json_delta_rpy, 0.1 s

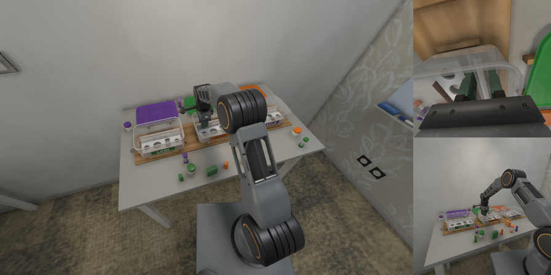R 582 161 44, 0 0 -100, 96 27 0, 26. Base. Head -2 52. Camera 15 164 642, 61 -2 -79, -3 -100 0

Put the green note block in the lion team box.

{"arm": {"position": {"x": 0.0, "y": 0.1, "z": 14.7}, "grip": 0.35}}
